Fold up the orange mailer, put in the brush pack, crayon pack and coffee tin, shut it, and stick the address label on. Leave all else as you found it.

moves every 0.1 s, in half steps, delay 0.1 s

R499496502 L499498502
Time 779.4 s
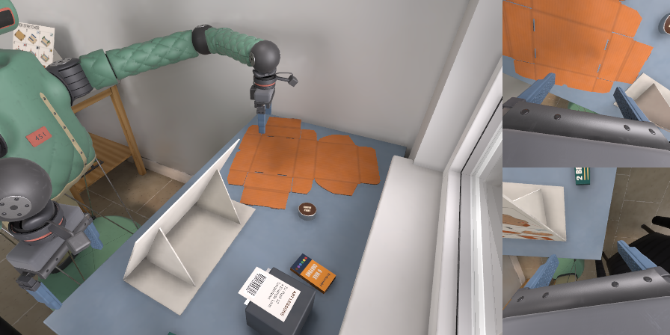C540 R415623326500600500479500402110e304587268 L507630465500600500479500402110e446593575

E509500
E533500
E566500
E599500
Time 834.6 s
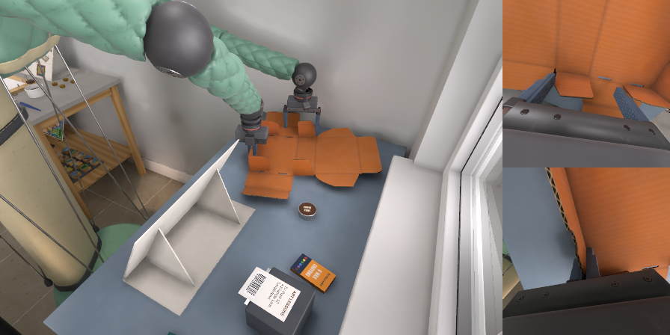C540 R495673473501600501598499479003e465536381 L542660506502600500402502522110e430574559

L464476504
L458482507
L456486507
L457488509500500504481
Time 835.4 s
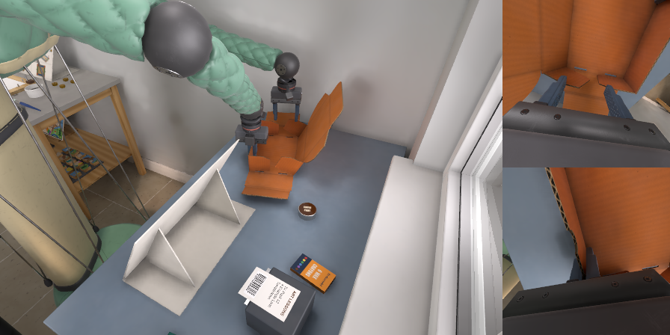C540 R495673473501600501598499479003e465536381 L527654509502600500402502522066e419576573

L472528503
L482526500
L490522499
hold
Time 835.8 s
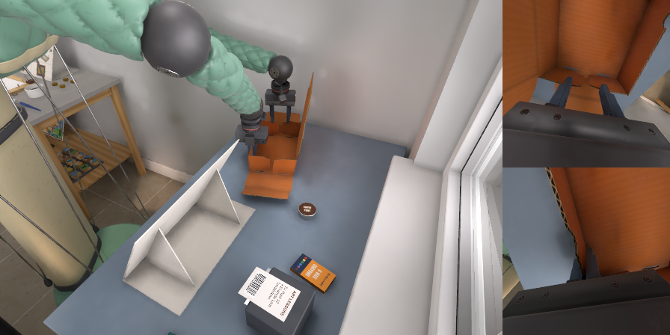C540 R495673473501600501598499479003e465537381 L523657510502600500402502521051e416578575

hold
R493526495498502502510 L498512498500500504503
R493520495498502502519 L496506498500500504505
R493514495 L496502496
R494504499 L494500497
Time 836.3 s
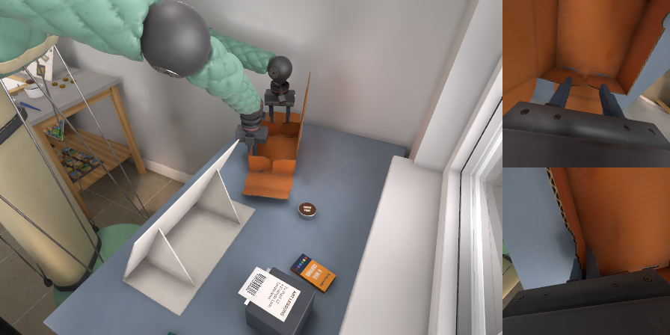C540 R495674473500600500598500479019e465537381 L523656510502600500402502521055e416578575

R500496498500500500500 L496498498500500500500
hold
R498498498502500500494
hold
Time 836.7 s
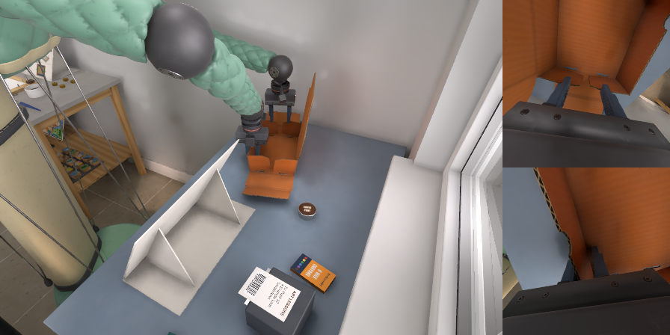C540 R496674473500600500598500479022e465537380 L523656510502600500402502521056e416577576

hold
hold
hold
hold
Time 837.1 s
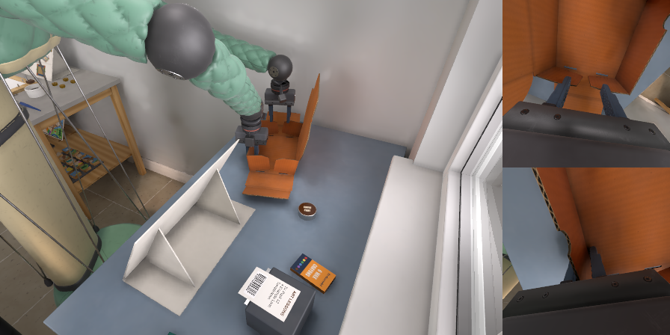C540 R495673473501600501598500479016e465537380 L523656510502600500402502521056e416577576

L498502498
R498498498500500500506 L498504498
L498510498
R498476498 L498514498
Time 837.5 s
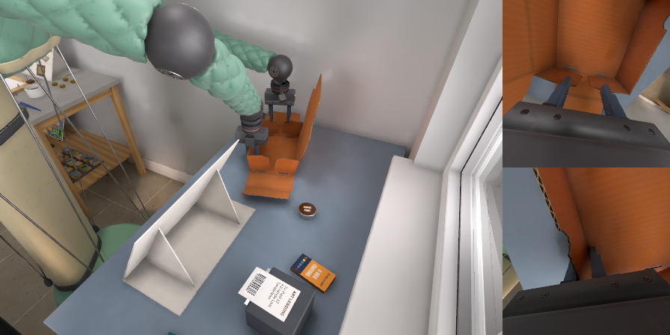C540 R495673473500600500598500479022e465536380 L523656510502600500402502521055e416577576

R500436498 L496518498
R502408498500502500500e516446482 L496520498
R502402496500504500500e516440482
R503418490500514500497
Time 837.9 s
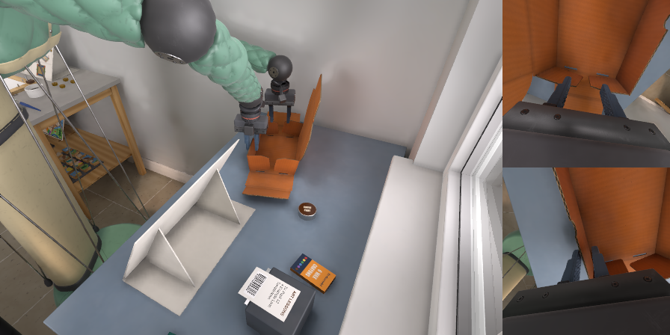C540 R495656473501600501597499478022e468525375 L523656510503600501402502521055e416577576

R508446481500526500500
R509472475500534502500
R511484473500538502496
R511492473500538500495e496506484
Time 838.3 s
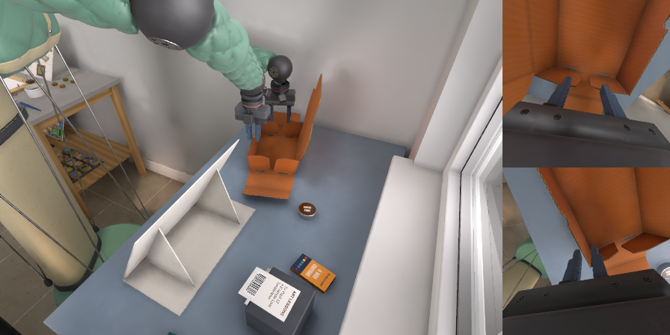C540 R498648468500600501589500455016e468521368 L523656510503600501402503521054e416577576

R511496473500538500500e497506488
R509498473500536500500e497508488
R509498473500536500500
R511498473500536500496
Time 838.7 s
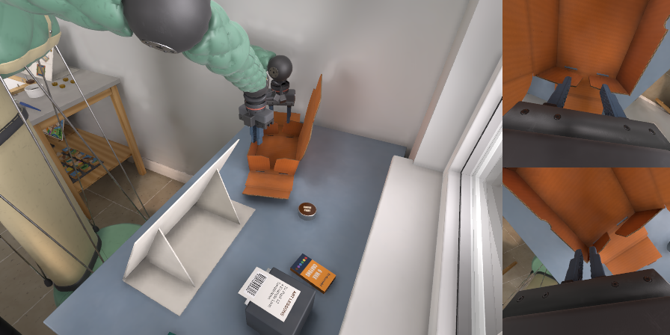C540 R501648462501600500570500429009e468520363 L523656510503600501402503521054e416578576

R511498473500536500500
R511498473500536500500
R511498475500538500500e495508491
R511498473500538500500e497506494
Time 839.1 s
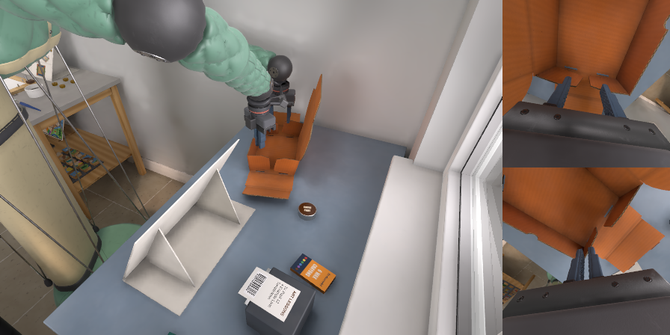C540 R503648457500600500550500414009e466521359 L523656510503600501402503521054e416578576

R511498473500536500500
R511498473500536500497
R511500471500536500500 L494520499
R510504467500536500491
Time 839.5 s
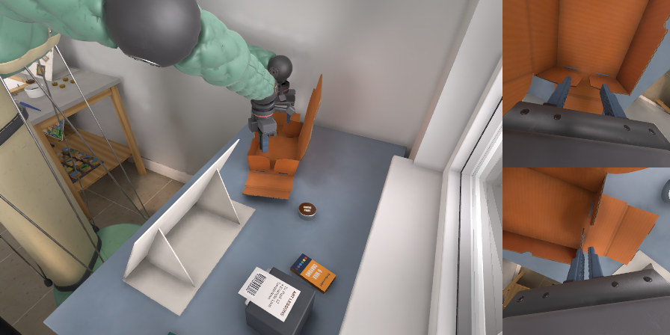C540 R506648451500600500525500403009e465522354 L523656510503600501402503521054e416578576

R512506462502538500500e492514483
R515514452502536500500e487518475
R519524435504534500500e482524466
R520534425506532499500e477528460
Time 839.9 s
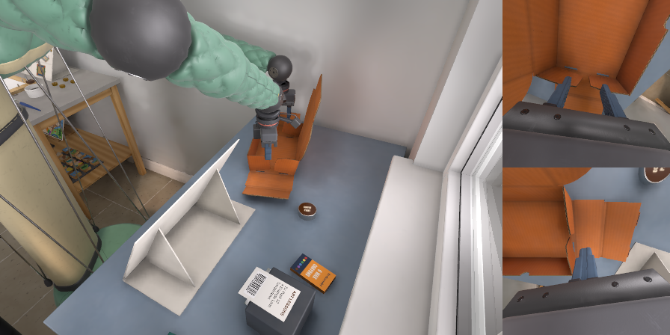C540 R509652440500600502496502400000e462524346 L523656510503600501402503521054e416578576

R523536419508528499500e473532455
R525536417512518499500e471534453
R530534412516510498500e466532447
R522526413522504496500e459532438
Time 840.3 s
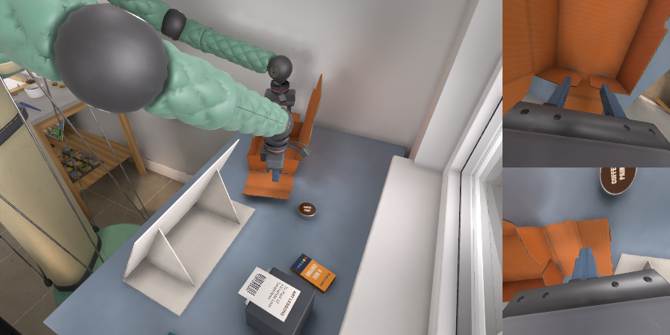C540 R516660422501599510482510402000e455529334 L523656510503600501402503521054e416578576

R506518407527502493500e442530416
R494508426523500493500e450524431
R496502464512500497500
hold
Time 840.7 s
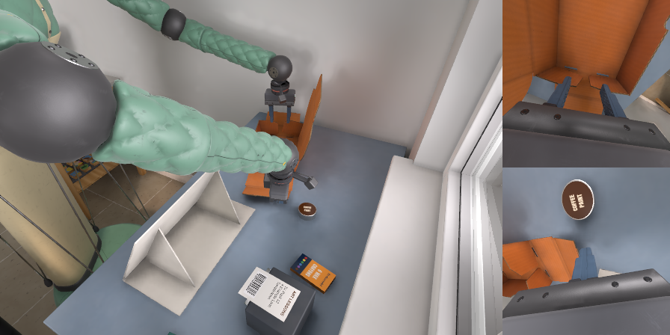C540 R516663406505597525481526405000e445533319 L523656510503600501402503521055e416578576

hold
hold
hold
hold
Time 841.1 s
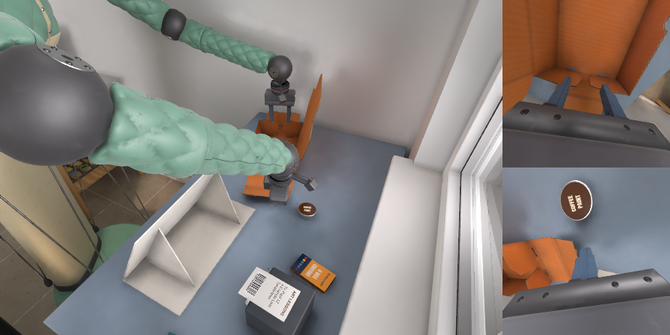C540 R516663407505597525481526405000e445533319 L523656509503600501402503521054e416578576

R496498504
R497498506
hold
hold
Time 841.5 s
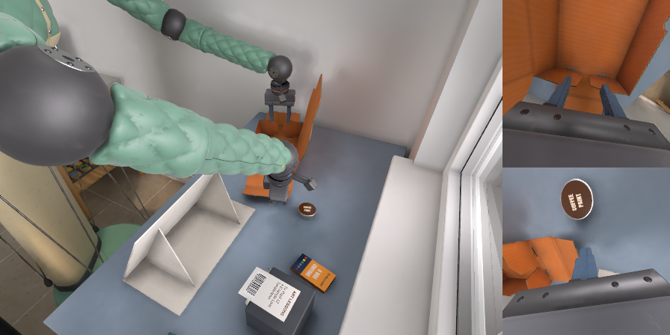C540 R516663407505597525481526405000e445533319 L523656509503600501402503521054e416578576

R503512506 L494522501498500502495
R505530511 L494522501498500502488
R506538513 L494524503
R505532511500500500500 L496518502
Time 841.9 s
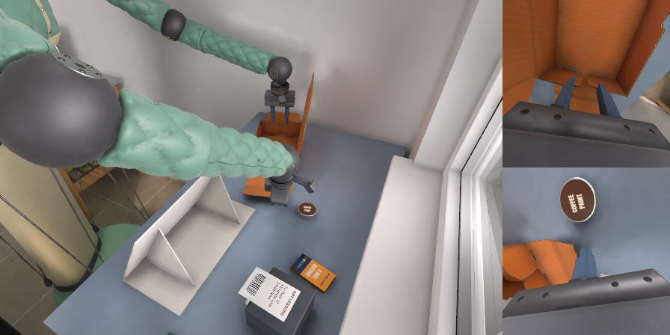C540 R518670409505597525481526405000e446537323 L523657509503600501402502521041e416578576

R501518506
hold
hold
R498498500
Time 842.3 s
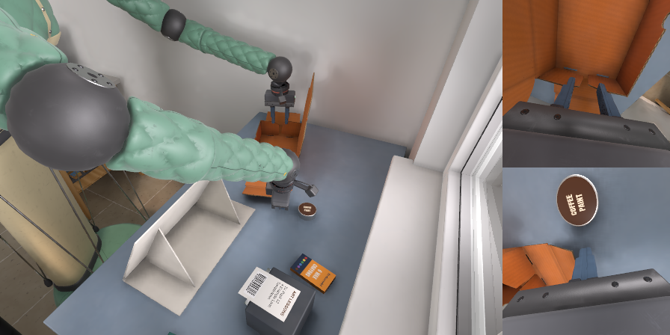C540 R518672410505597525481526405000e446539324 L523657509503600500402503521041e416578576

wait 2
R502494514
R505488528500498500500e515502528
R506478532
R504468534
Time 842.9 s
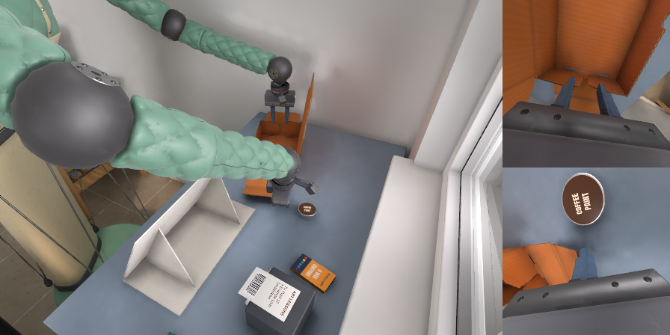C540 R519670412504597525482526405000e448538326 L523657510503600501402503521041e416578576

R504466536
R504468534
R503468530
R503466530
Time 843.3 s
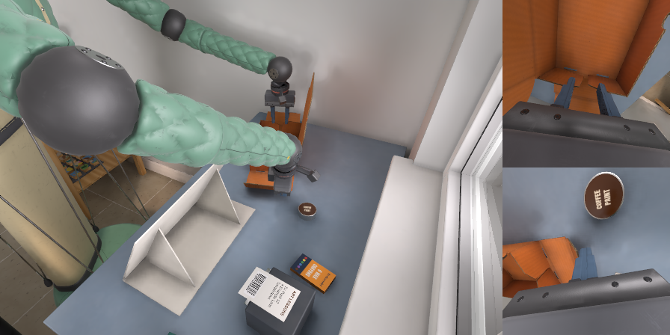C540 R520663419504597525482526405000e450535328 L523657510503600500402502521041e416578576

R503468528
R501468528500500500510e517490522
R492464535500500500507
R483458542500500500520
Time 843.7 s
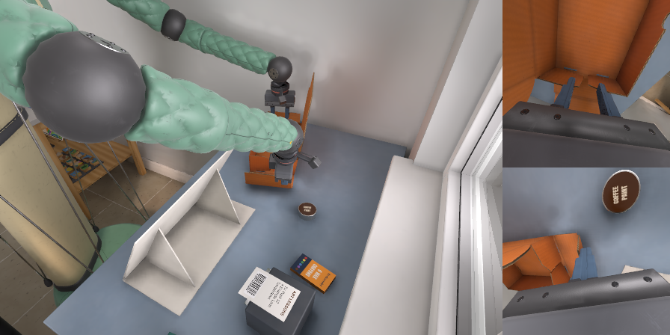C540 R521657424505597525482526405000e452531330 L523657510503600500402503521041e416578576

R475462549498500500500
R476470553496500500537
R476476559494500501500e525494547
R478486559490500503525e529496559
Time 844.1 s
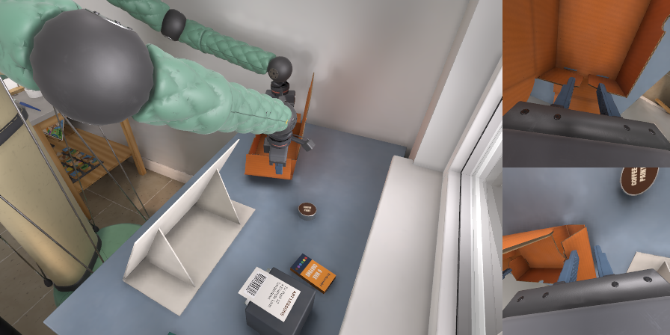C540 R516649436505597523482523404041e456527334 L523657510503600501402502521041e416578576

R483500562484498504500e533504579
R486514558478498504518e535510595
R488524554474500505500
R491534545472500503480
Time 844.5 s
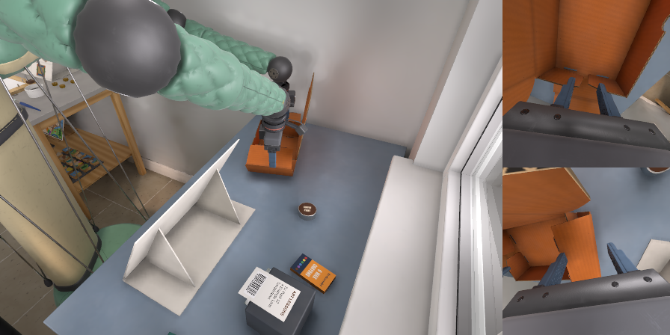C540 R513652449501600508481508402080e463527351 L523657510503600500402502521041e416578576

R500536532479500488500
R508532521489500473468
R513530509492500465500e504512538
R516536500494500462481e502518532
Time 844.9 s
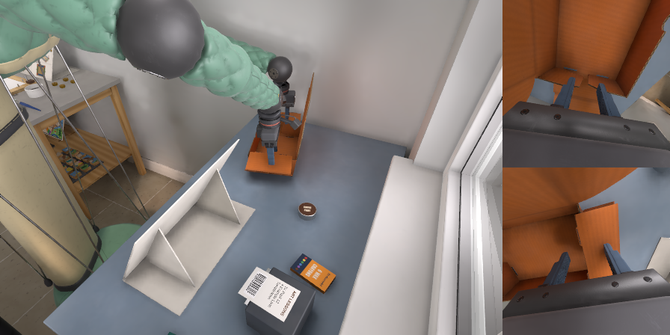C540 R514656453514599496481498402049e466527363 L523657510503600500402503521041e416578575

R514546496498500464500e497530525
R515556492500498464485
R519560494502498464500
R516560498502498466480e478572500 L500516500500500500500
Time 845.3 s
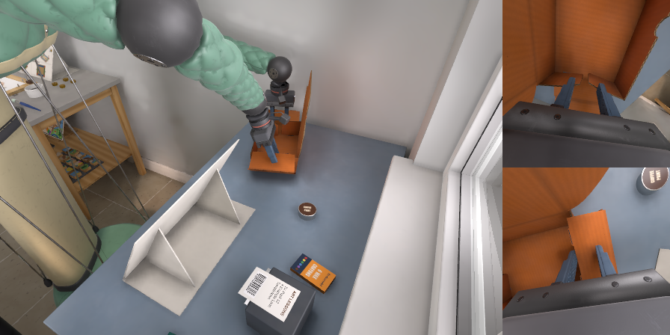C540 R517660451542590488481496402021e466529366 L523658510502600501402501521042e417578574

R510540499503500473500
R498498498498500500500 L496498500500500500500
hold
hold
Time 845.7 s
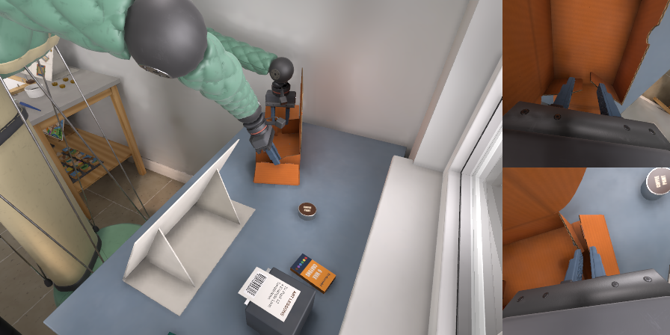C540 R517661452545589488481496402014e466530366 L523658510500600501402500521043e417578575

hold
hold
hold
hold
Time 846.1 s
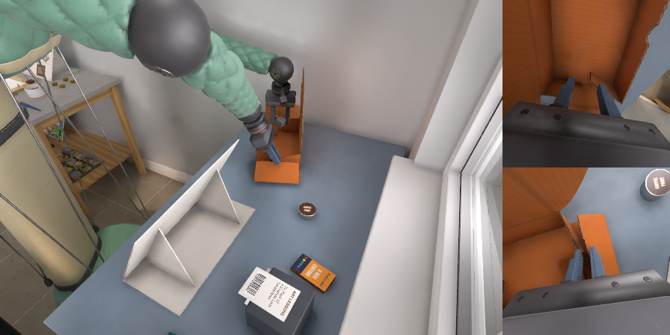C540 R517660452545589488481496402015e466529366 L523658510501600501402500521042e416578575

hold
hold
L498498500496490486500
L500496502493482477500
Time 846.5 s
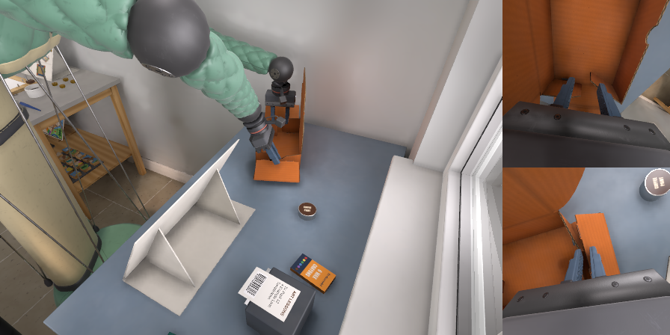C540 R517660452544589488481496402015e466529366 L523657510504600500402504519042e415578577

L499494510493486475500
L502496514495494476500
L504498518498498486500
L504502514499500494500
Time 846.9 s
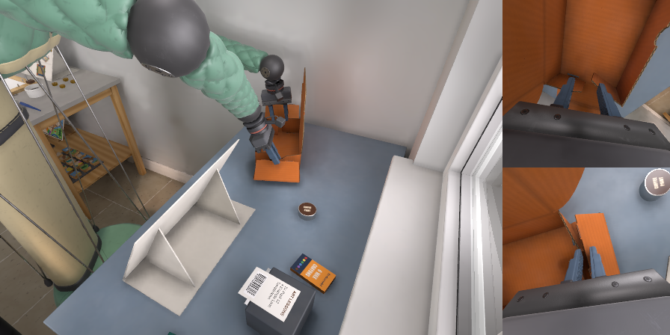C540 R517660452544589488481496402015e466529366 L524656513519598497403519512042e408580582

L504504514
L502502514500500502508
L497500510501500510500
L492500505504500518511
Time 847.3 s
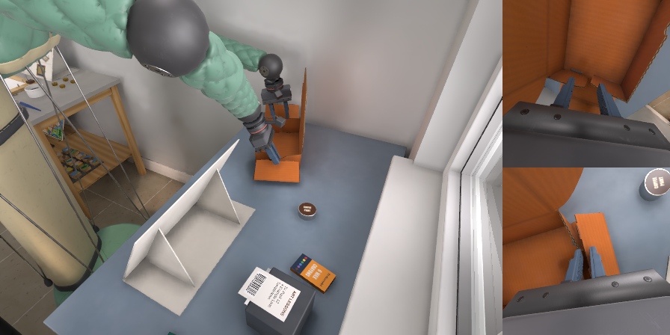C540 R517660452544589488481496402015e466529366 L525656516519598497402519512042e409579583

L492500501504500518500
L496502498502500514504
L496502498502500514500
L496502498502500514500
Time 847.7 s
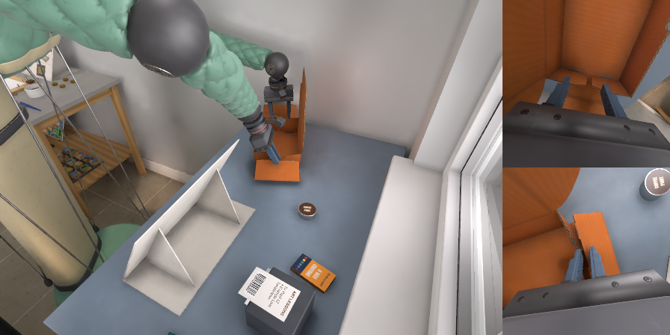C540 R517660452544589488481496402015e466529366 L524656516505600499401505512057e413577579

hold
L498500498
hold
hold
L496500500500496500500
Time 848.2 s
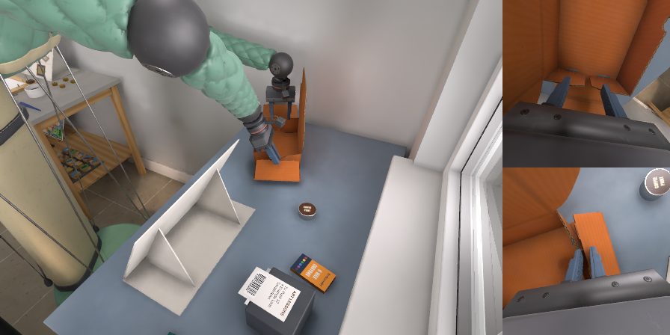C540 R517661452544589488481496402015e466529366 L524656516501600499401501512057e414577578

L494500503500494500500
L494500503500492500500
R498498496 L494500501500492498500
R494482497 L494500501
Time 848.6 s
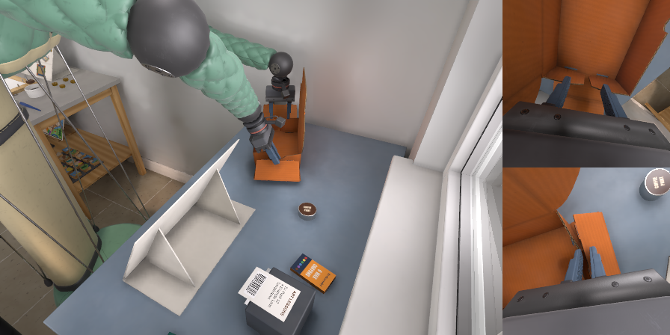C540 R517660452544589488481496402015e466529365 L523656517501600499400501507057e413578579

R490464497502498502503e503484492 L496502500502498500500
R489458493507494511500e504472477 L496502498
R493458491514490521515e500468462 L496502498
R496460486519488522500e495472454
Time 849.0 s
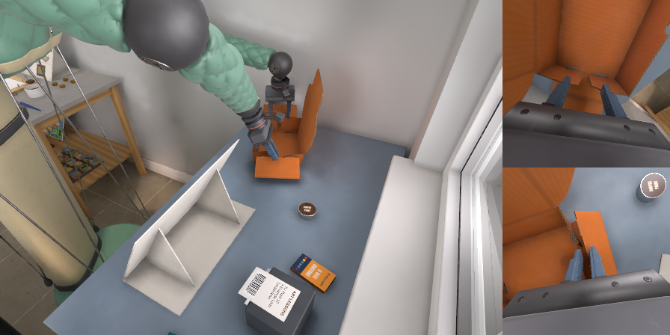C540 R516654451540591493484499401015e466523359 L523656517501600500400501506057e413578579

R496464482521488524533e493476455
R498468480523492524500 L498506498
R497472476523494524540 L498510500
R497476474523494522535 L496512500
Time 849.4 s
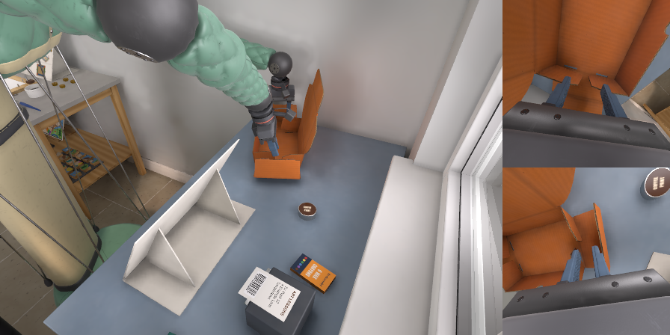C540 R515647448523597510491512401045e464517347 L523656517501600500400501506057e413578579

R499476472525496521536 L496516500
R499478472525496523500 L496518500
R499480474523496522500 L496522500
R498488484513498513500e488518483
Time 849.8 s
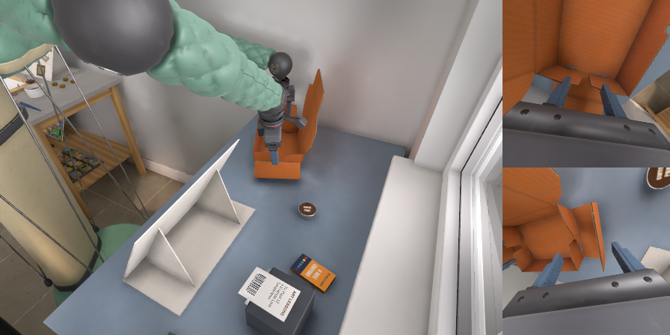C540 R515642442506596528491528404090e458518334 L523656517502600500400501506056e414578578

hold
L494522501498500500500
hold
hold
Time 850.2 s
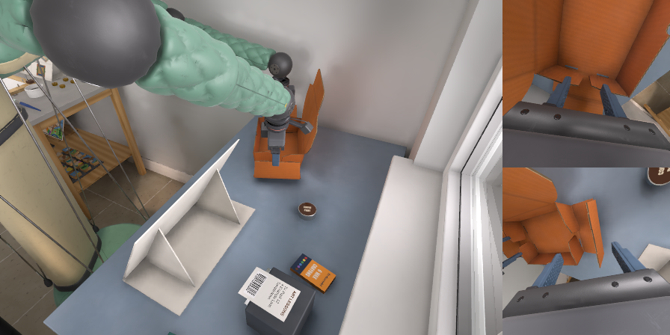C540 R515641441502595532490532406090e458518334 L524656517502600500400502506055e413578578

R508518513504498498516
R515540526508498497520
R511554527508498499500
R506554517506500499500e500554534
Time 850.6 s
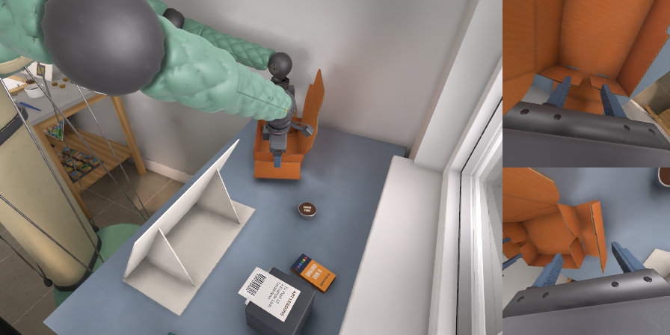C540 R518649445503593535492536407110e458526338 L524656517502600500400502506055e413578578

R500556516504500498500
R499554512502500498500
R499558510504500500500
R499554512
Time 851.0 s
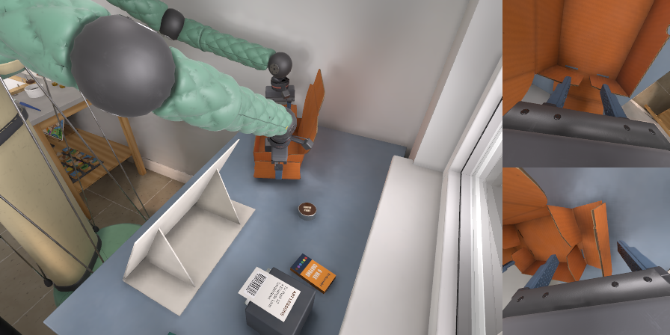C540 R518660447503593538492538408110e456537343 L524656517502600500400502506055e413578579

R499532512
R500510514e503514528
R500500516
R500496516
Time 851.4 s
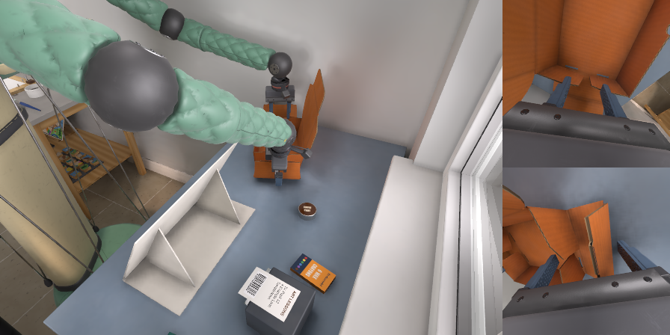C540 R518667450503592539492539408110e457540347 L524656517502600500400502506055e413578579

R500486514
R500474516
R500468518
R500468522
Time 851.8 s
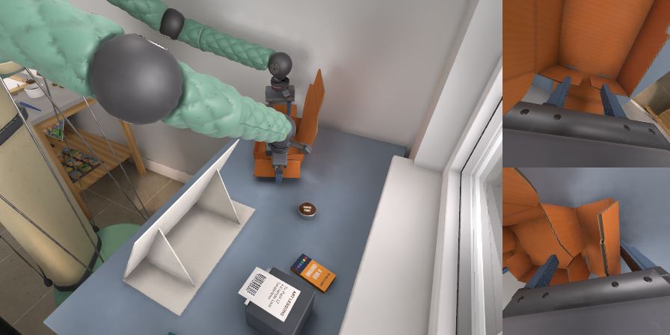C540 R518664453503592538492539408110e458538348 L524656517502600500400502506055e413578579

R501472526
R499474528
R499474530e511496527
R500476532
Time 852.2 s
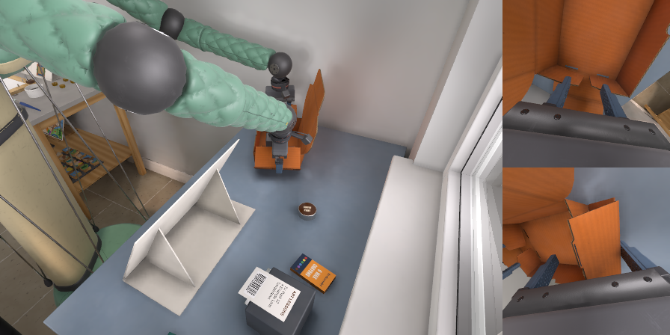C540 R519658458503592538492538408110e460534351 L524656517502600500400502506055e413578579

R502478532
R501482530
R502484532 L492522499500500504500
R502488532504500498490 L492522499500500504495
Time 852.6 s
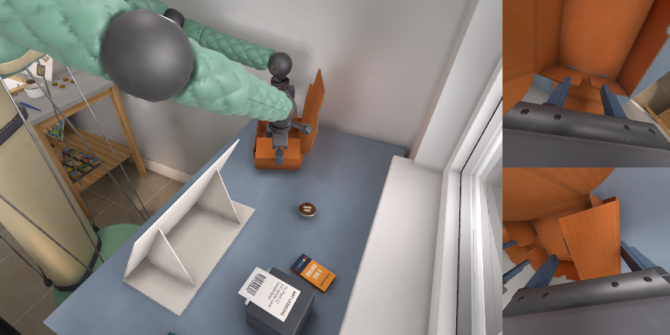C540 R520654465503592538492538408110e462533355 L524656517502600500400502506055e414578578

R498488514516500498500 L492522499498500504500
R495486492526500497470e473540459 L492522499499500506492
R493490477528500497500e464546448
R494494479526500497478e463554456 L494518497500500504500
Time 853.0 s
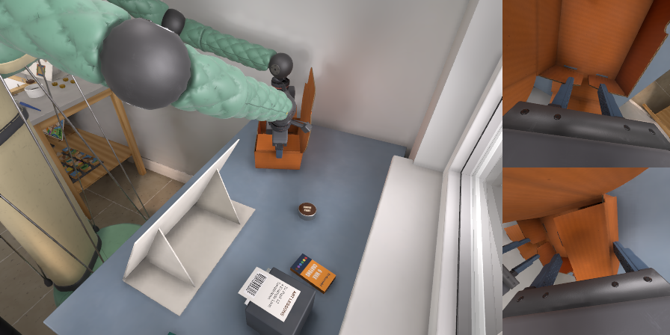C540 R520652466505587549492550413081e458538347 L523657517500600500400500506046e414578578

R492504479514500498500e473542475
R493506489502500500495e490522499 L492518499498500504500
R495508494486500502500e513492527
R496512500474500503495e532472553 L494518501500500502497
